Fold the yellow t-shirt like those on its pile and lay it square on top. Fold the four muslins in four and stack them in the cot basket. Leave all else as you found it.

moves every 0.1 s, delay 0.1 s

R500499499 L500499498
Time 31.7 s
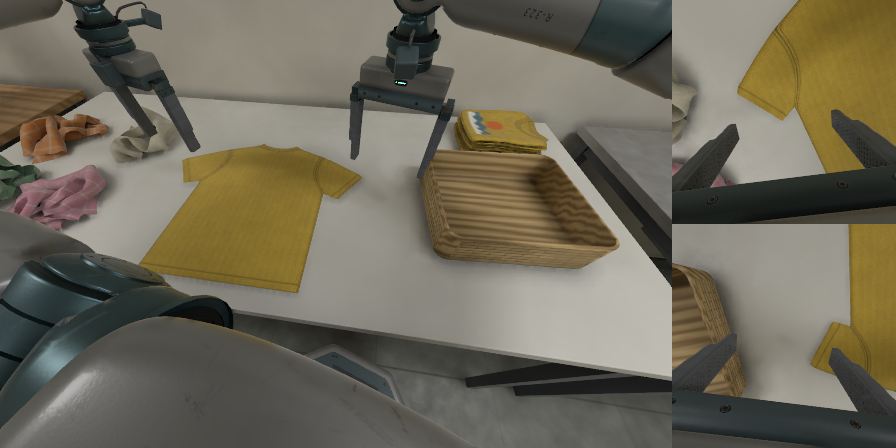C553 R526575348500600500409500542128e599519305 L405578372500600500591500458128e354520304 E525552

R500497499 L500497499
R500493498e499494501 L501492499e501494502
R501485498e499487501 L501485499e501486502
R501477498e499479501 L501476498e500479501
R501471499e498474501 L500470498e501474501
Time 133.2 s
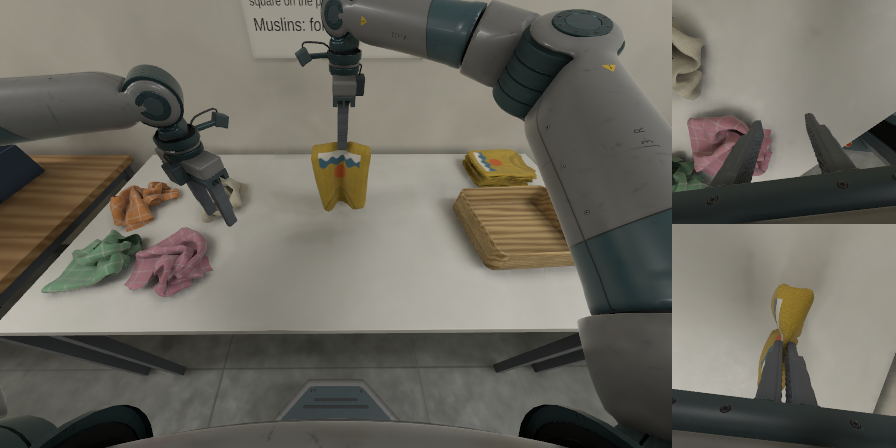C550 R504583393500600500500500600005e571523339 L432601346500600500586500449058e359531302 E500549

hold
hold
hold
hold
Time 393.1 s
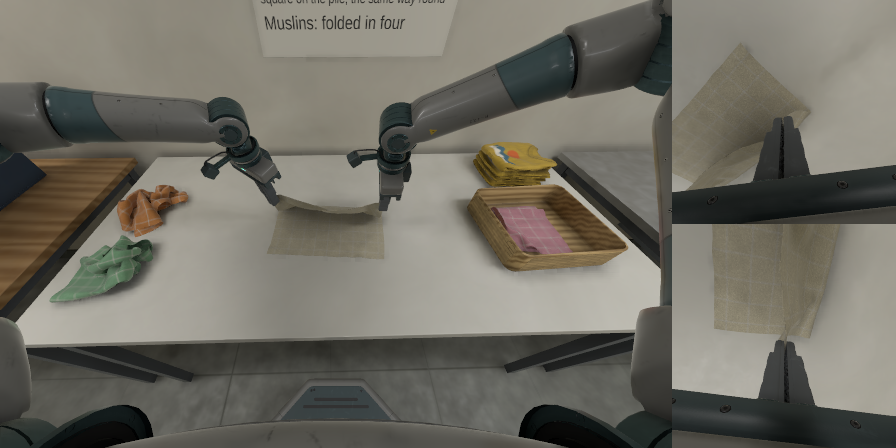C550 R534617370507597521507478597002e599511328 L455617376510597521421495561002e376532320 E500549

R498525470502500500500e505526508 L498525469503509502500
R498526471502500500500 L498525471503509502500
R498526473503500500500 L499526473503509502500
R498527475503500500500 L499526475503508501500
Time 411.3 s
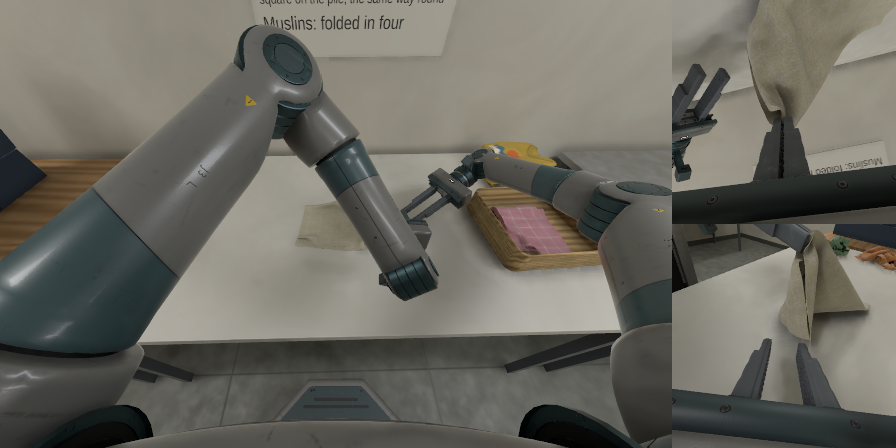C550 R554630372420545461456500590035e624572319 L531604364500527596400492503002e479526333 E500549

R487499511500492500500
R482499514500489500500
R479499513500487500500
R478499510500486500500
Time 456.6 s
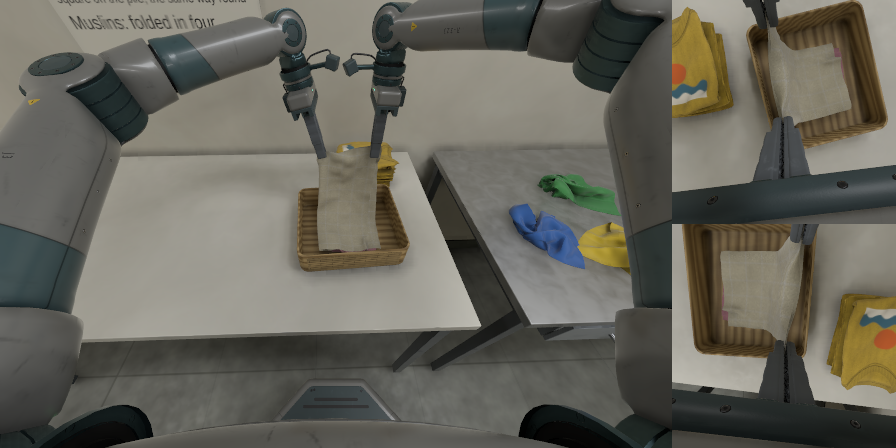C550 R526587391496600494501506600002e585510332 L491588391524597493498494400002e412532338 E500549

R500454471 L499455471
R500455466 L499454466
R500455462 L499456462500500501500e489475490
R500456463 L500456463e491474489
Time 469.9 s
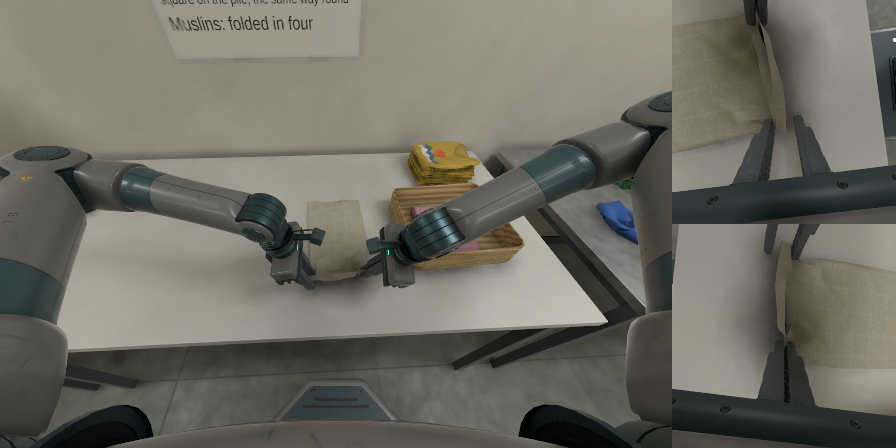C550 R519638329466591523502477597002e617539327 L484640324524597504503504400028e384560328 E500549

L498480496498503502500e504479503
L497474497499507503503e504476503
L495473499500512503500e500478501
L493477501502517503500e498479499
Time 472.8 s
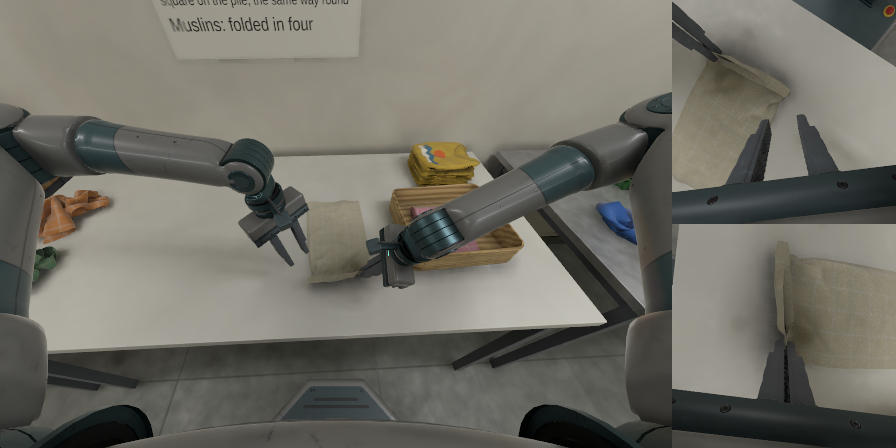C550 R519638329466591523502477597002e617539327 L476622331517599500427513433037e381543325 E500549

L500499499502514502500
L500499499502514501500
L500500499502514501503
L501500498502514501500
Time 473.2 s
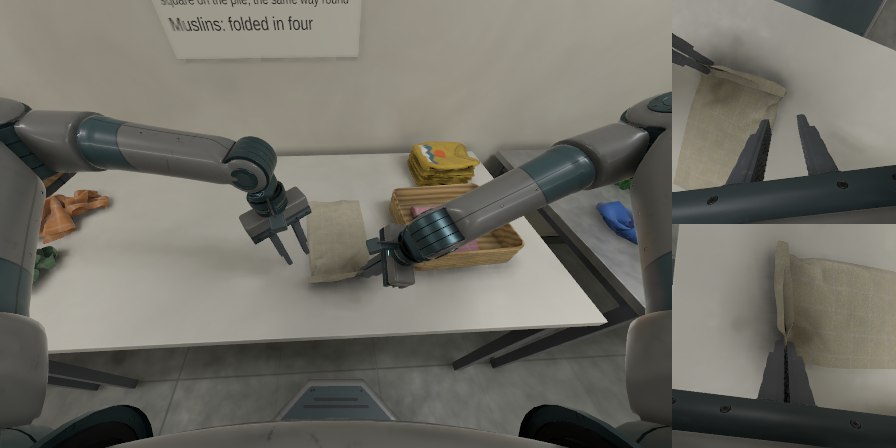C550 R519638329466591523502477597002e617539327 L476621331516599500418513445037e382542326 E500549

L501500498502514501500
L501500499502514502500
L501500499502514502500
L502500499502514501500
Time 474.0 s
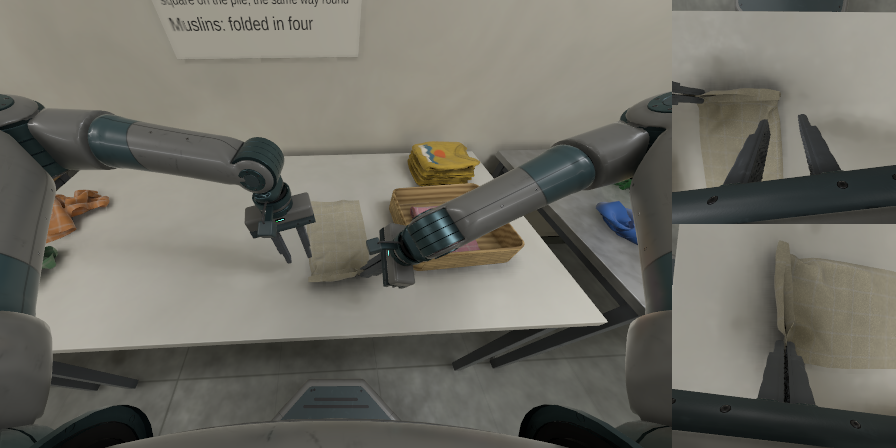C550 R519638329466591523502477597002e617539327 L477622331513599499404512476040e385541328 E500549

L504501499502515501500
L503500500502511501500
L502500499501507500500
hold
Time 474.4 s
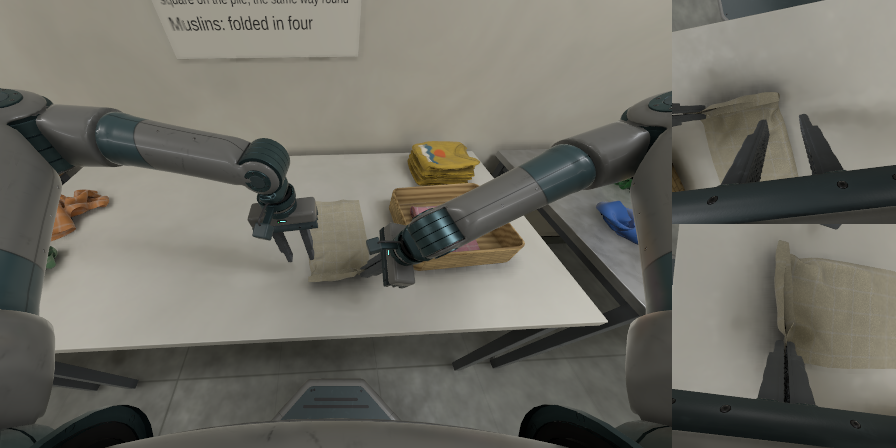C550 R519638329466591523502477597002e617539327 L478622331511599500401511496043e388540329 E500549

L500500499
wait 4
R499500499 L500499499
hold
hold
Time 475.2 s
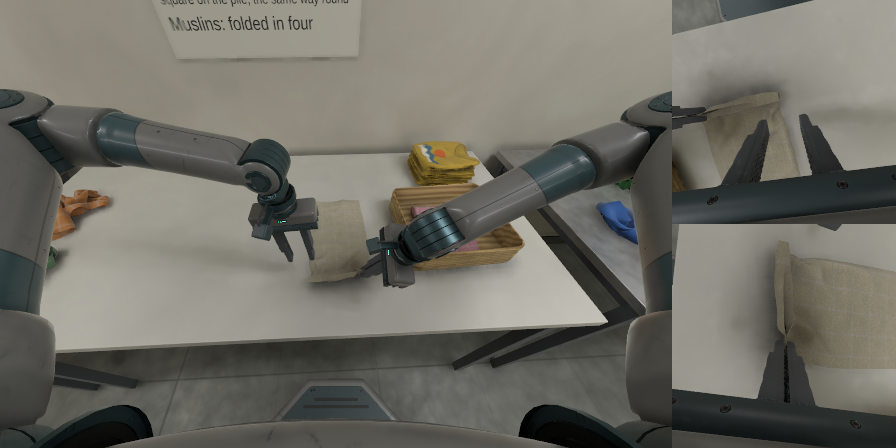C550 R519638329466591523502477597002e617539327 L479622331511599500401511498043e388541329 E500549

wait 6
L501500499
L502502499500500501500
L504505499
L506509498500500502497
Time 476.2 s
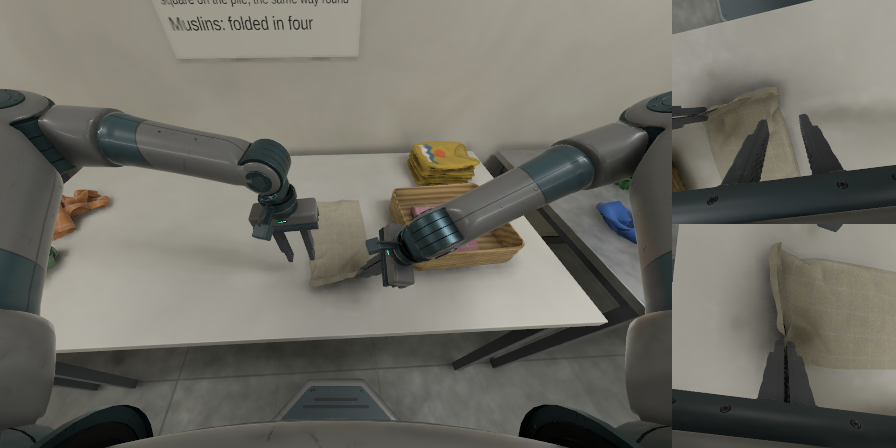C550 R519638329466591523502477597002e617539327 L479623331511599500401511498043e388541330 E500549

L508512498500500502500
L509515497500500503497
L508516497500500503500
L508517496500500503500
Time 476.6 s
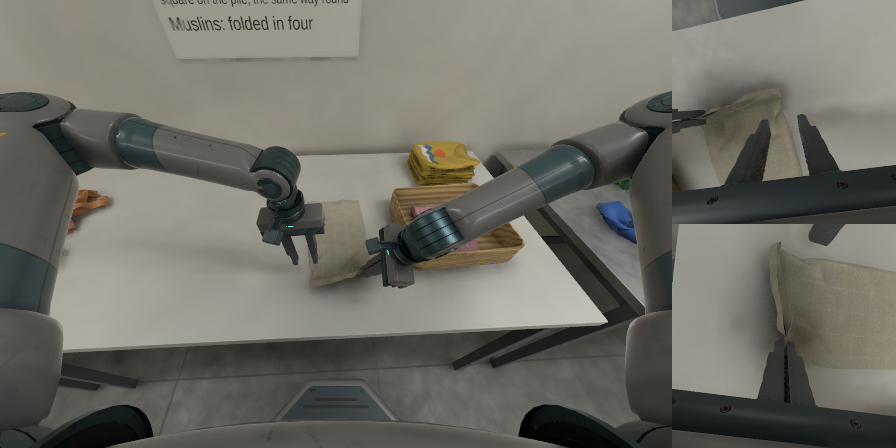C550 R519638329466591523502477597002e616539327 L481626331508600500400508498038e393543332 E500549

L507518496500500503500
L507518496501500503500
L506519496501500503500
L506520495
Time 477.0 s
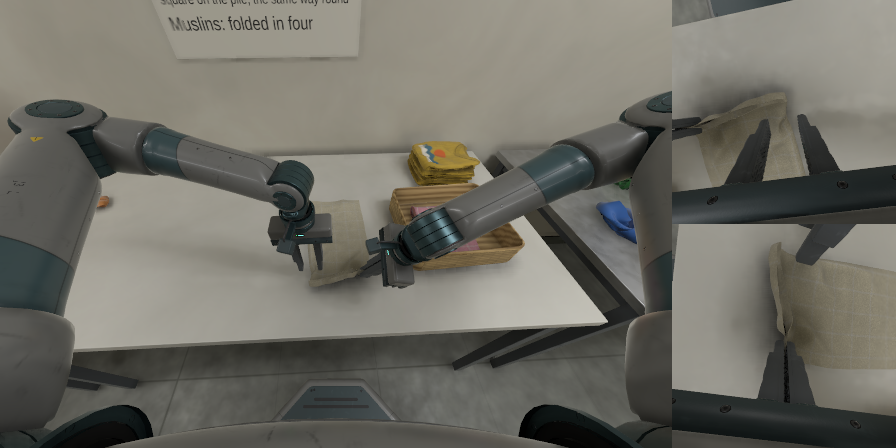C550 R519638329466591523502477597002e616539327 L484633330504600500400504498038e399546335 E500549

L504520495500500503500
L504517494
L502512490500500502500
L501507485
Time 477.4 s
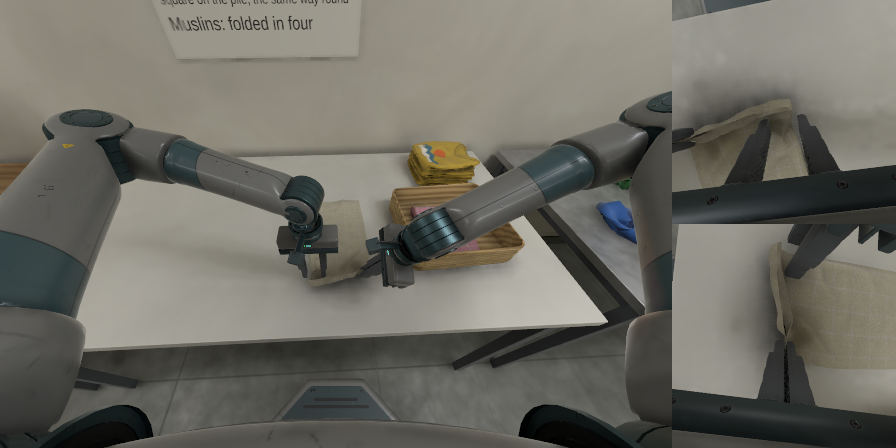C550 R518638329466591523502477597002e616539327 L485639329501600500400501498038e404551337 E500549

L500503482e505500502
L500501481e504499502
L500500485e504499501
L500500488e502502501
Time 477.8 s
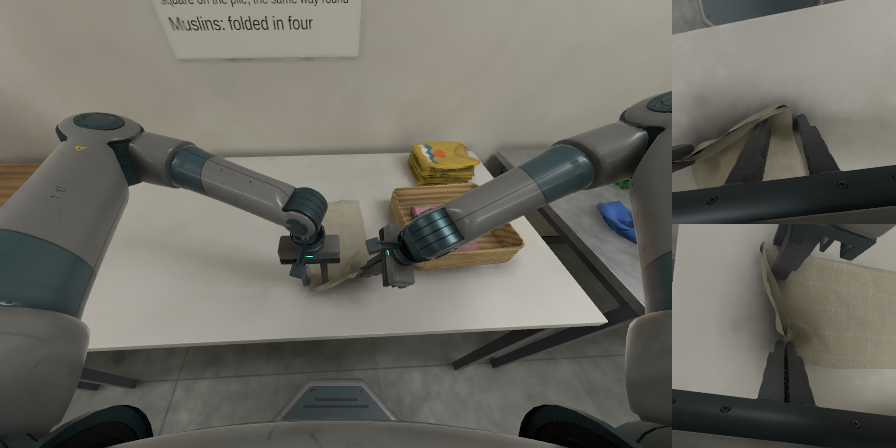C550 R518638329466591523502477597002e616539327 L486642324500600500400500498038e406552338 E500549

L500502493e501505500
L499504496
L499504497
L499503498500500500494
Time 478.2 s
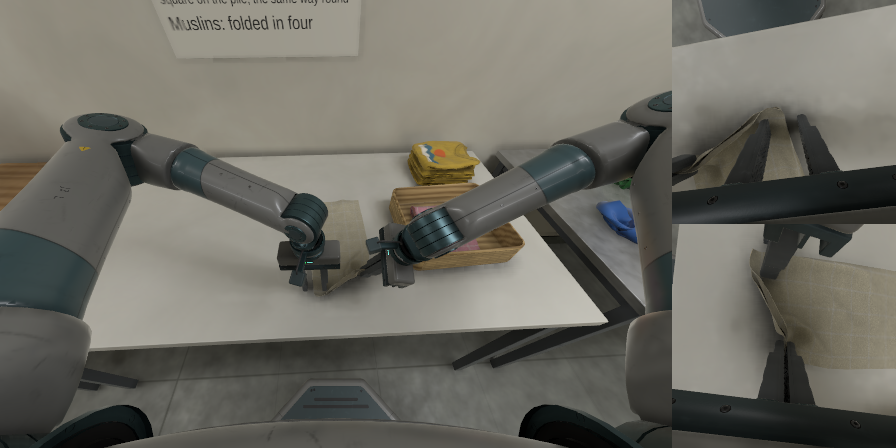C550 R518638329466591523502477597002e616539327 L486643321500600500400500498038e406553338 E500549

L501502498
L501502499
hold
hold
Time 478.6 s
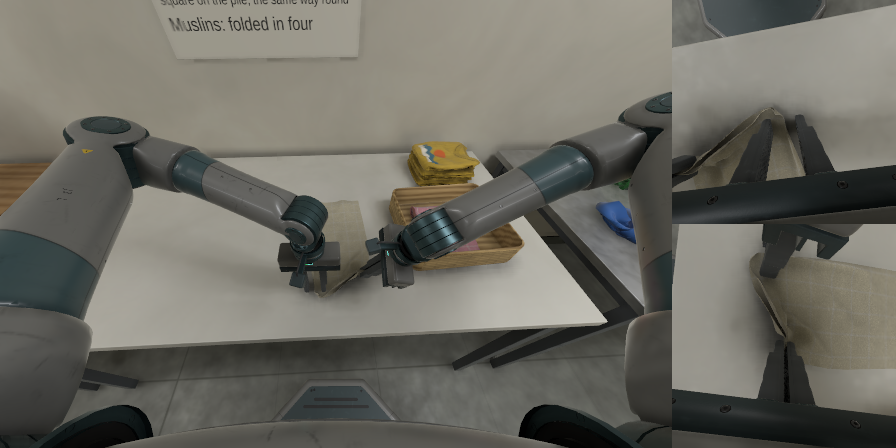C550 R518638329466591523502477597002e616539327 L486643321501600500400501498032e406553338 E500549

hold
hold
L500502499500500501496
L501502499500500501491
L501502499
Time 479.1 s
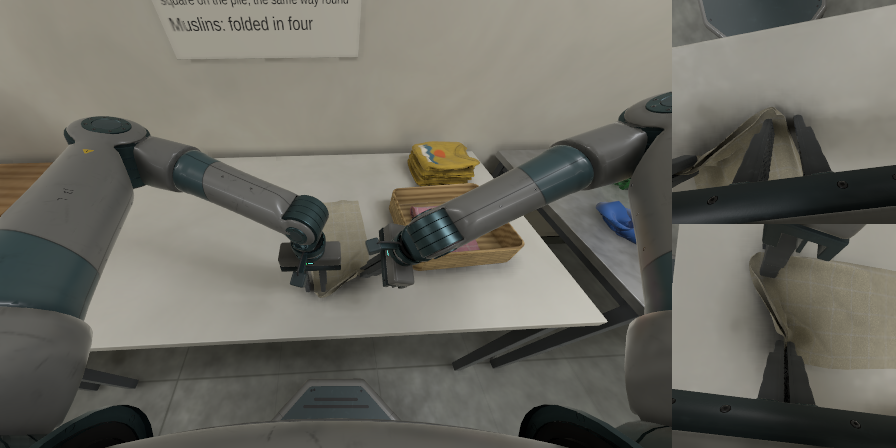C550 R518638329466591523502477597002e616539327 L487643321501600500400501498023e406553338 E500549

L501502499500501500495
L502502499
L501502499500500501494
L502502498
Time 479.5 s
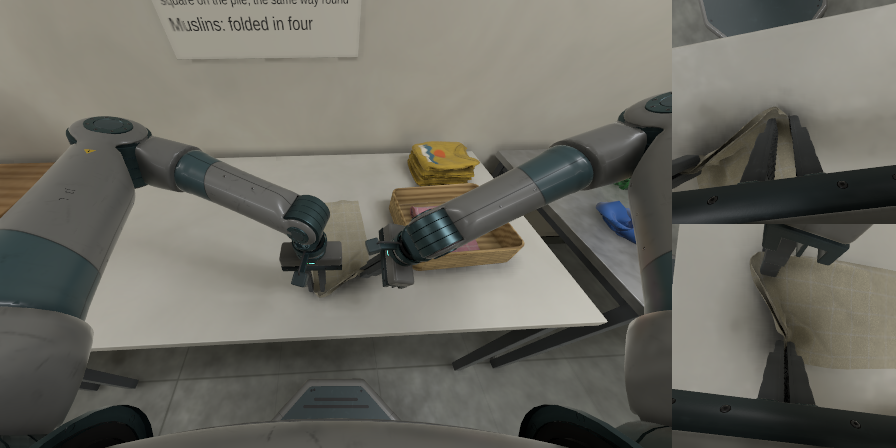C550 R518638329466591523502477597002e616539327 L488643321501600500400501498013e407554339 E500549

L501502498500500501497
L502502499
L501502499500500500497
L502502499
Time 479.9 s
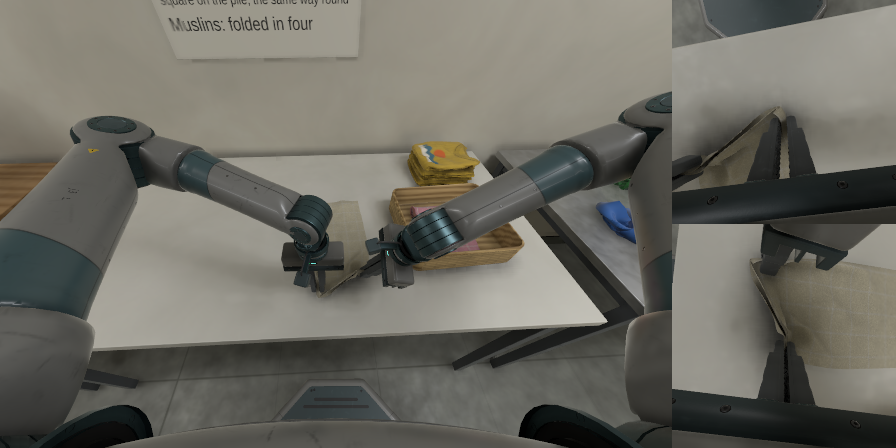C550 R518638329466591523502477597002e616539327 L488643321500600500400500498005e408554339 E500549

hold
hold
hold
hold
L500502499
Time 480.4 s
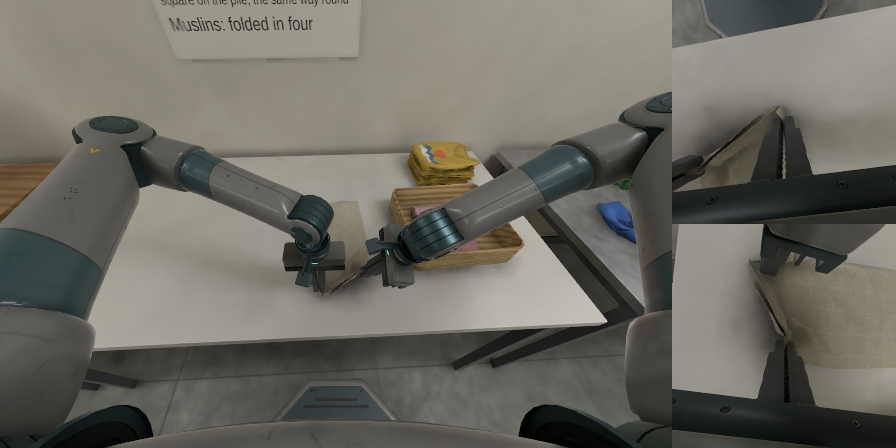C550 R518638329466591523502477597002e616539327 L489643321500600500400500498005e409554339 E500549

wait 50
L500499499501500499500
L499495500501499497500
L498490500500498494495
L496484501500496492500
L495480501500494490500
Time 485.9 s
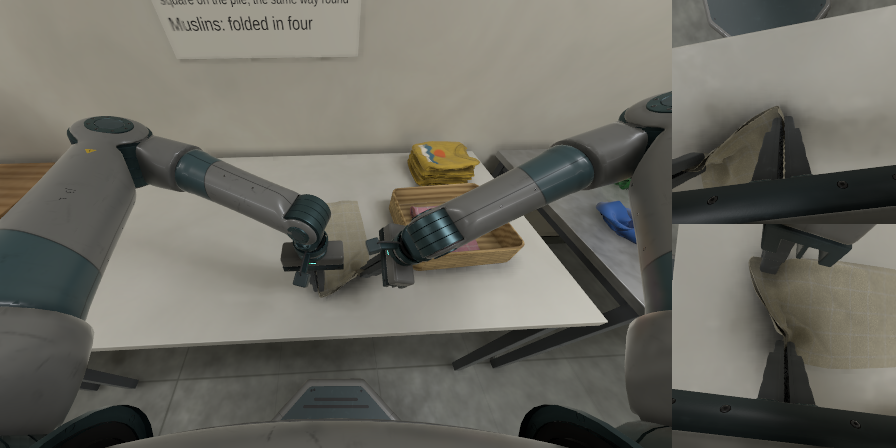C550 R518638329466591523502477597002e616539327 L488642321503600500400503497002e406553338 E500549

L495478502499492489500
L496480502499492489500
L497483502499493491500
L499489501500495494500
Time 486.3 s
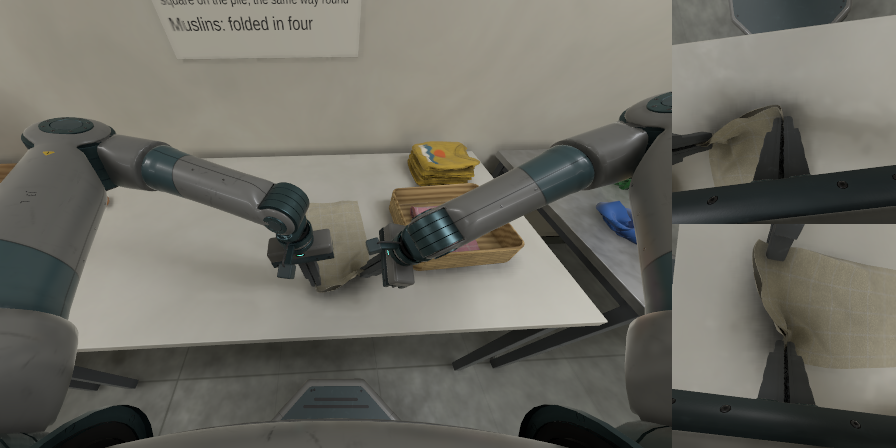C550 R519638329466591523502477597002e617539327 L487635322515599500402515489002e395552334 E500549

L500494500
hold
hold
hold
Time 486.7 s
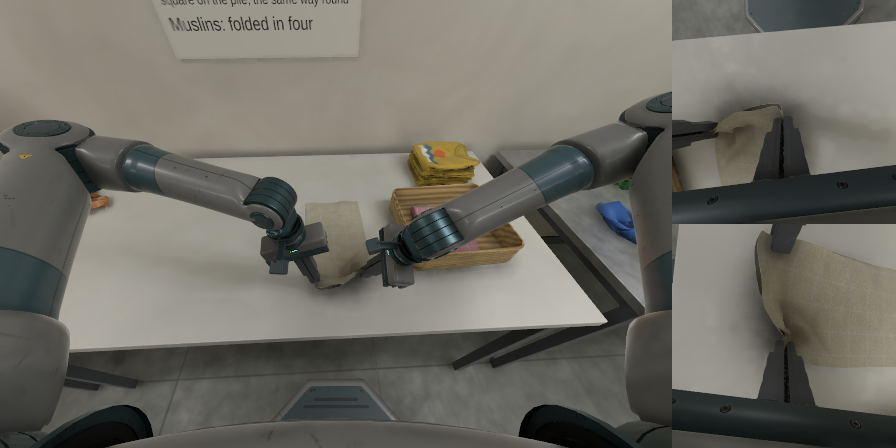C550 R519638329466591523502477597002e616539327 L487633322521598501403520484002e390552332 E500549

hold
R499498499 L499498500500499499500
R500496500 L499496501499498498500
R500491502500500499500 L499493503499495498500
R500487504 L498491505499493497500
R500482505499500498500e492475499 L498487507499490496500
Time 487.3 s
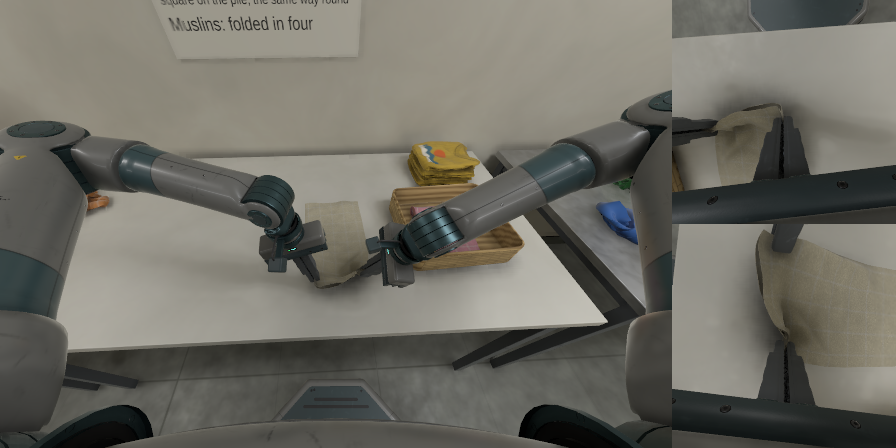C550 R519637329466591523502477597002e616538327 L487632323522598501404522482002e389552331 E500549

R500478507499500497500 L497483510499487495500
R500472509499500497500 L497479513499484493500
R500469511499500496500 L497476515499482492500
R500470511498501497500e492463493 L497476515498483493500
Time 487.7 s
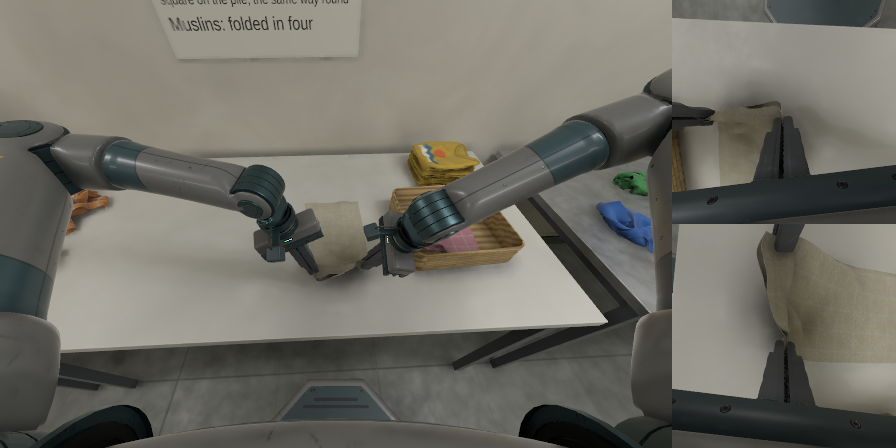C550 R519630332469592522501478597002e615529326 L486627326527596503409526468002e384550328 E500549

R500473510498500497500 L498478513498485494500
R500476509498500497500 L499481512497487495500
R501477509499500497500 L500481511497488495500
R501477509499500497500 L500480511496488495500
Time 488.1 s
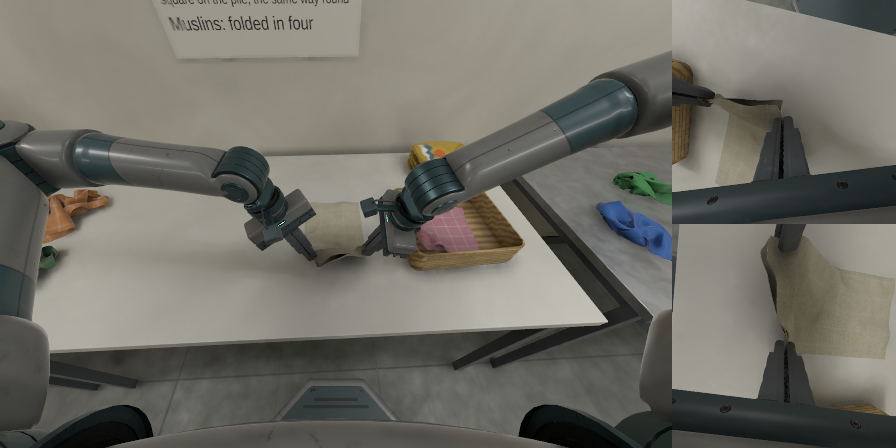C550 R519620336472594520501480598002e612517323 L485619331534594506419532451002e378548324 E500549

R501477509499500498500 L500479511496489495500e491490493
R500476510498500498500 L500479512496489495500e493492494
R501476510498500498500 L500479512495490495500e493492494
R501476511498500497500 L500478513495489495500
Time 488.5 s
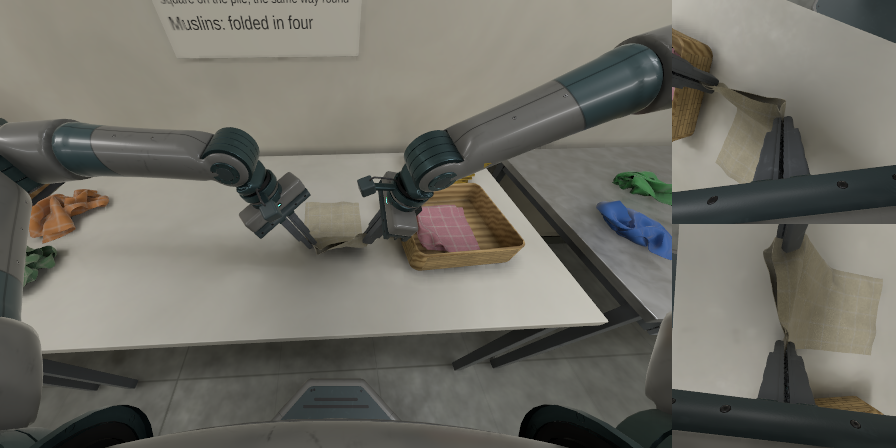C550 R519613339474595519500481598002e612510321 L485613335538592506427534441002e375545322 E500549

R501476511498500497500 L500478513495489495500
R500476510498500497500e495485495 L500477513495489495500
R501475511e495486495 L500477512495490495500
R501476511499500497500 L500477512495490495500
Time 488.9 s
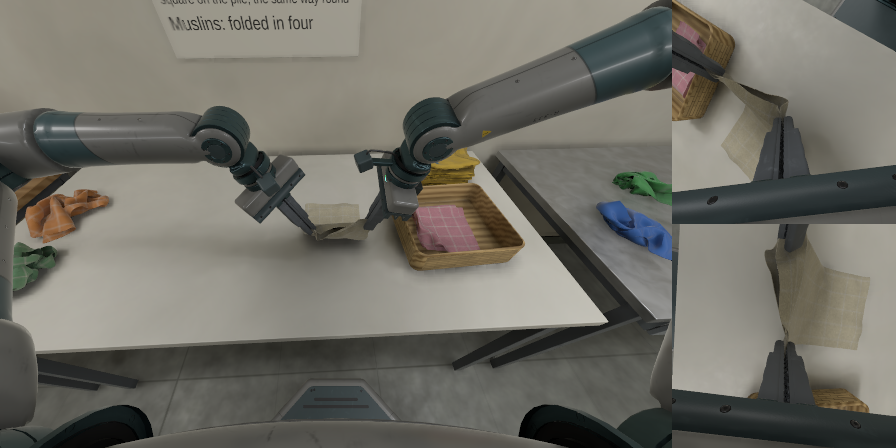C550 R519604343478596516500484599002e610504319 L485605340543590506439534428002e373543320 E500549

R502476511499500497500 L500477512495490495500
R501476511498500497500 L500477512495489495500
R501476511498500498500 L500477513495489496500
R501476511498500498500 L501476513495489496500
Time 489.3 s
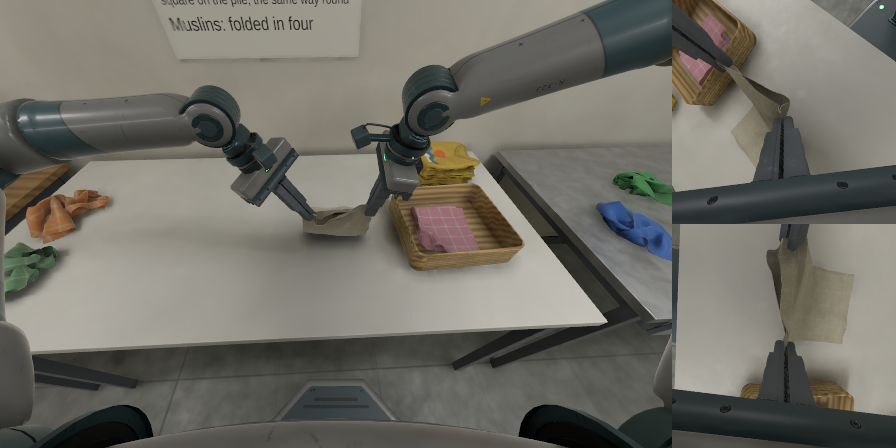C550 R520597347481597514499485599002e609500317 L485598345547588506450532420002e371541318 E500549

R502475511499500497500 L501477512495489496500
R502475511499501497500 L500477512495490495500
R501474512498501497500 L500476513495489495500
R501468515497500497500 L500469517493488494500
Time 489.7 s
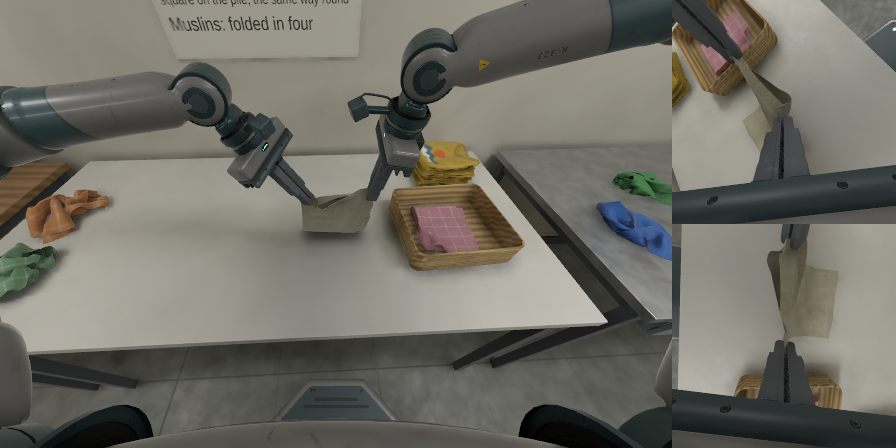C550 R520588352484598512499488599002e608498316 L485590349551586507462529412002e371539317 E500549

R502461519497500496500e486489500 L500462521491487494500e504487501
R503455523496500495500e482487500 L500456525490488494500e508484503
R502453524496500495500e478486502 L500454526489489495500
R502453524496500495500e476488504 L501453526490489495500
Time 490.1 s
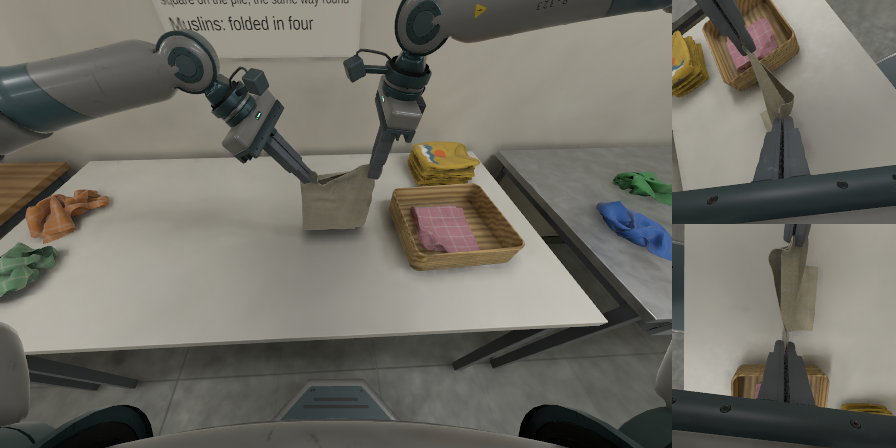C550 R520576358488599508499492600002e604494316 L485578356556582506477522405002e371535317 E500549

R502453523496500495500e475489504 L501454525490489496500
R503455520496500495500e474490504 L502455521490490496500
R503456516497500495500e474490503 L501457517490491496500
R503459512497500496500e476491503 L501459513491493496500
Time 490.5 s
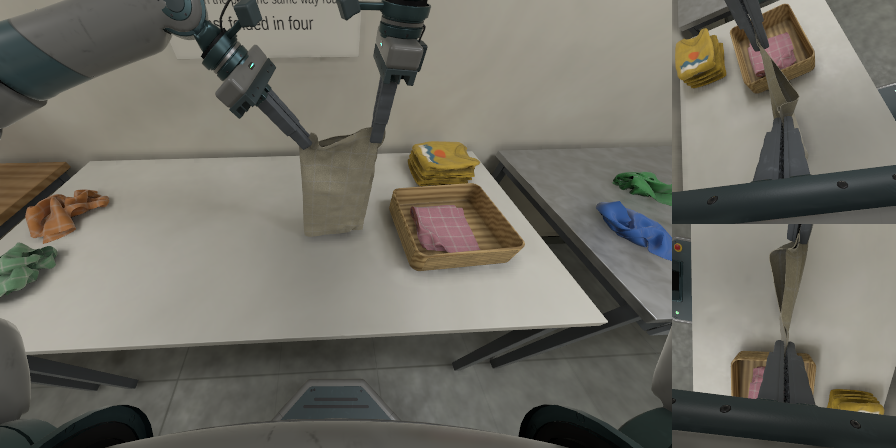C550 R521560366493600503498497600002e596490316 L485562365560580503490511401002e375529319 E500549

R503462509497500497500e478492502 L502462510493494497500
R504465506497500497500 L502464507494496498500
R505468505497500497500 L503467505495498499500
R505470503497500498500 L503471503496499500500
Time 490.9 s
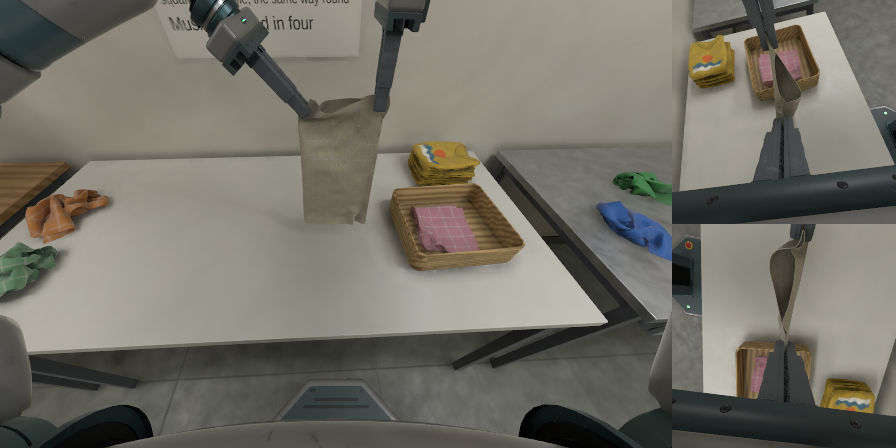C550 R521548370496600499498501600002e589486316 L486550369564577500497502400002e380524320 E500549

R504473503497500498500 L503474502496499500500
R504477502 L503477501497499500500
R504480500498500498500 L503480501497499500500
R503484499 L502483500
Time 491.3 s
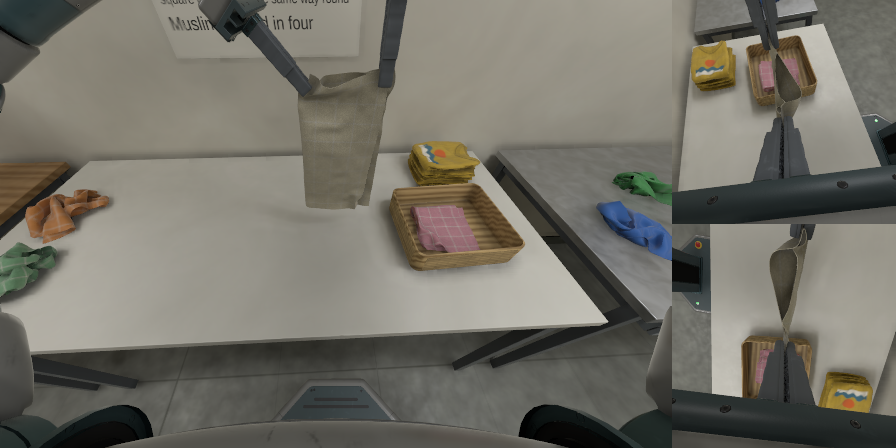C550 R522537372499600495498505600002e584484317 L487540371564576497499496400002e384520322 E500549

R503487499 L502486500498499500500
R502491499 L501490499
R502493499500500499500 L501494499
hold
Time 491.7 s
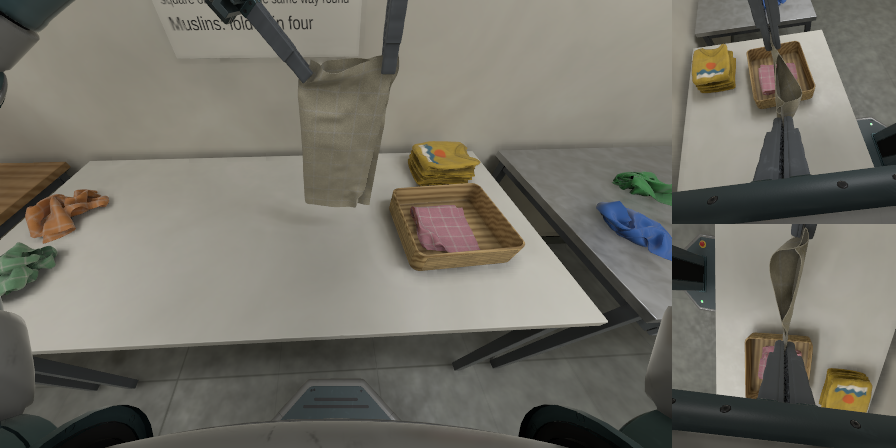C550 R523533372500600494498506600002e582483316 L488535371565576495500494400002e386518323 E500549

L500498499
hold
hold
hold
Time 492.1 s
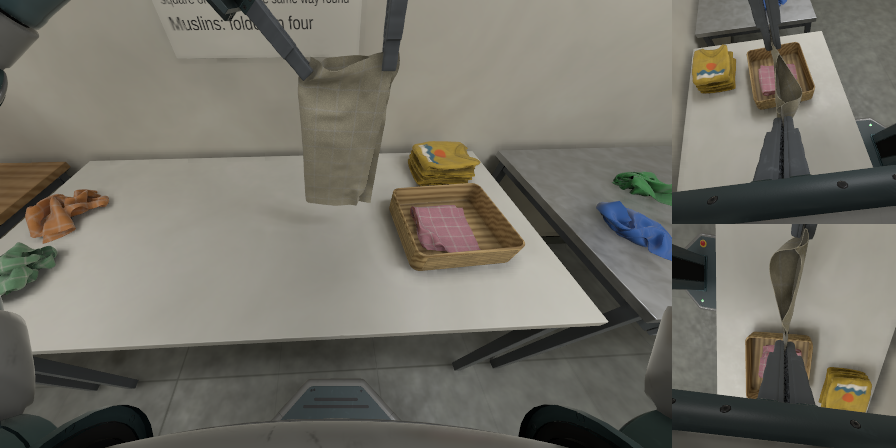C550 R523532372500600493498507600002e581483316 L488534371565576495500494400002e386518323 E500549

hold
hold
hold
hold
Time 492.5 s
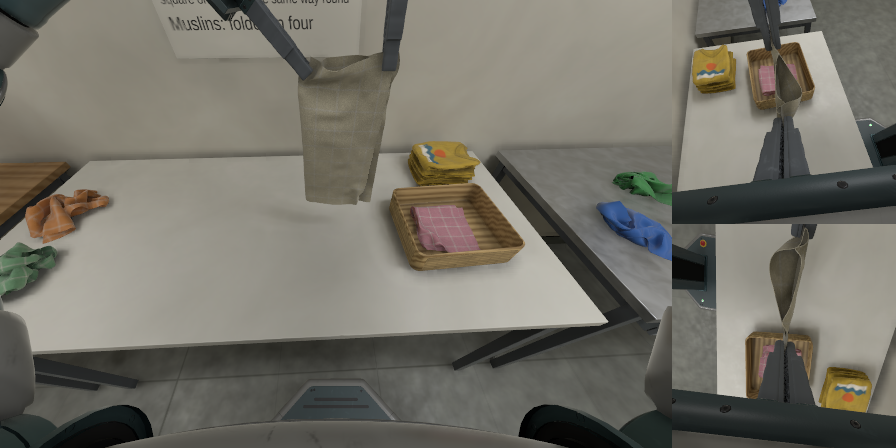C550 R523532372500600493498507600002e581483316 L488534371565576495500494400002e386518323 E500549

hold
hold
hold
hold
B500495500
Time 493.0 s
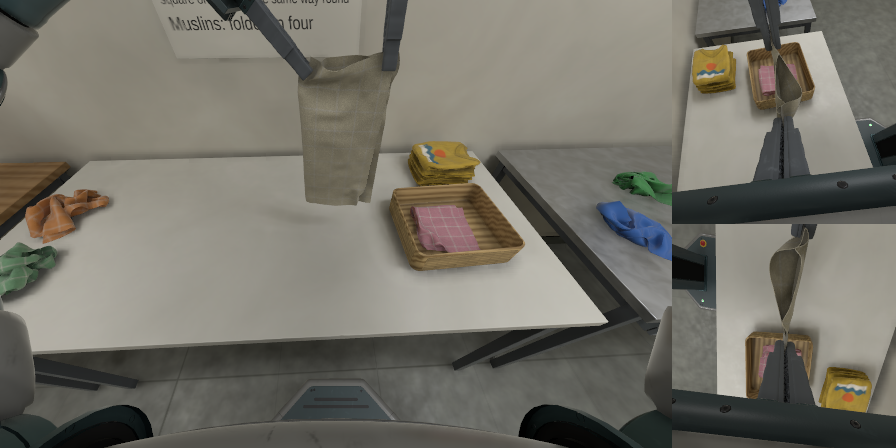C550 R523532372500600493498507600002e581483316 L488534371565576495500494400002e386518323 E500549

B500486500
B500474501
R507500499 B500463501
B501452500
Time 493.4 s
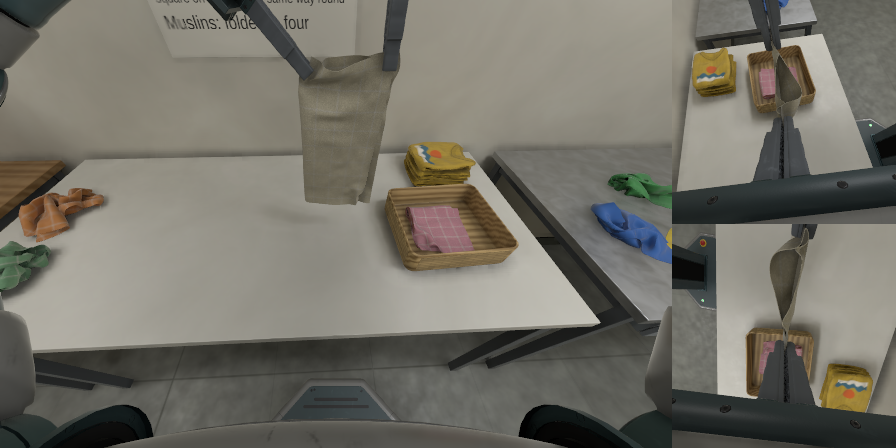C550 R524532372501600493498507600002e581483316 L488534371565576495500494400002e386518323 E500549

B501443500
B501437501
B500434502
B500432501
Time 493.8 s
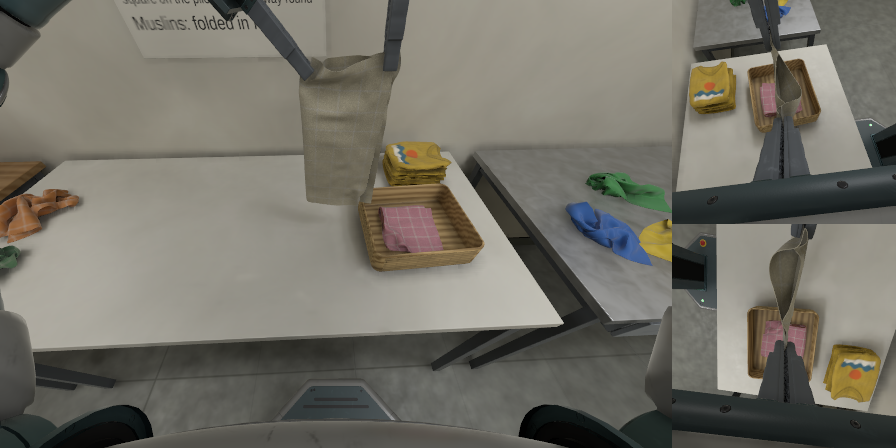C550 R524532372500600493498507600002e582483316 L488534371565576495500494400002e387518323 E500549

B500431501
R501499499500500500500 B501433501
B501438501
B501445500
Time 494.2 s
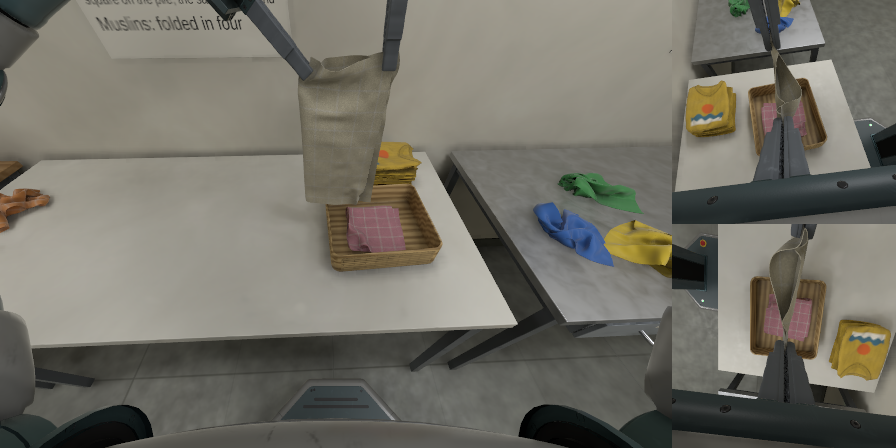C550 R523532372500600493498507600002e577483316 L488534371565576495500494400002e383518323 E500549

B500454500
B500464501
B500475501
B500486500
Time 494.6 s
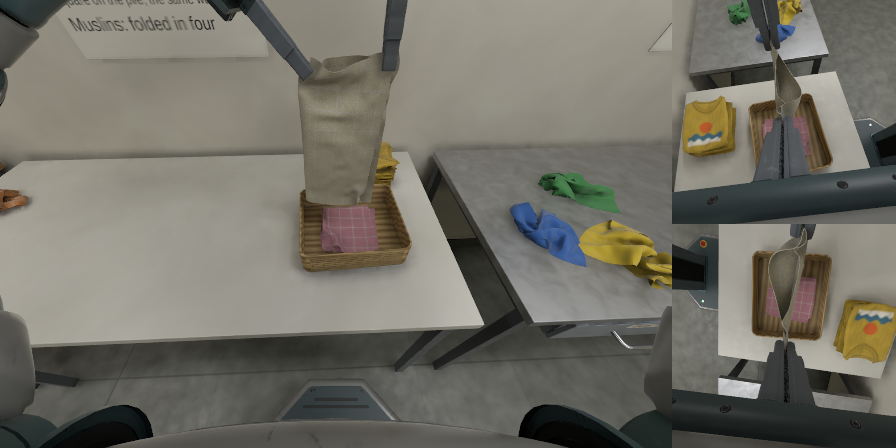C550 R523532372500600493498507600002e580483316 L488534371564576495500494400002e385518323 E500549

hold
hold
hold
hold
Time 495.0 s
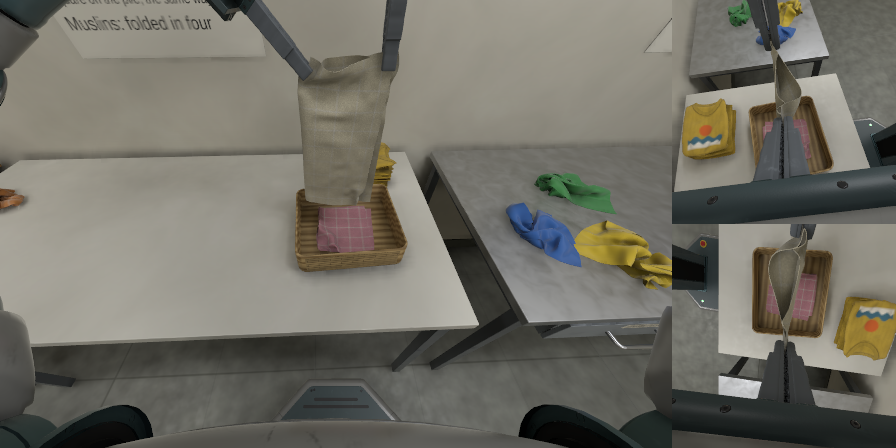C550 R523532372500600493498507600002e581483316 L488534371565576495500494400002e387518323 E500549

hold
hold
R502499498
hold
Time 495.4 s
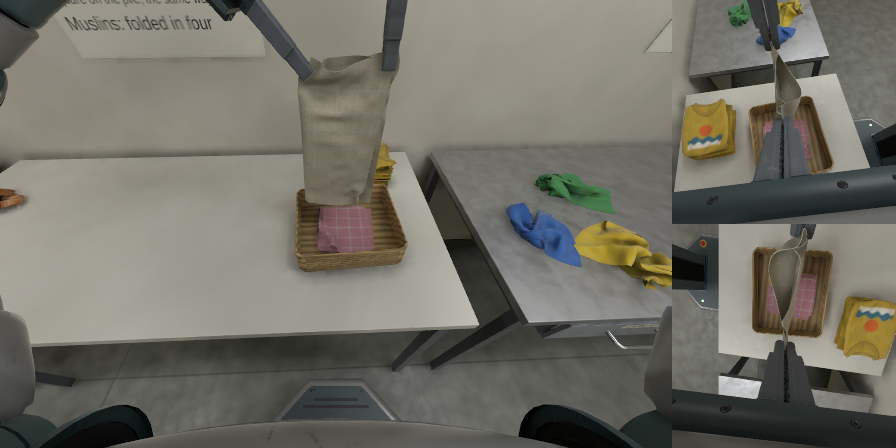C550 R523532372500600493498507600002e581483316 L488534371565576495500494400002e386518323 E500549

hold
hold
hold
R501499496 L501499496500500500500
R502500492 L502500492
